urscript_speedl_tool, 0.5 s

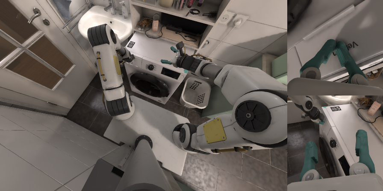R 138 424 410, -56 39 73, 61 -41 68, 72. L -109 702 616, 11 86 50, -40 -42 81, 0. Camera 1512, 0 93 36, 100 0 0

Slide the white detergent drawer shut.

speedl(in_tool([0.001, -0.001, -0.001, 0.00, 0.00, 0.00]), a=5) # right
rq_move(0) # right
speedl(in_tool([-0.011, 0.012, 0.008, 0.00, 0.00, 0.00]), a=5) # left
rq_move(255) # left
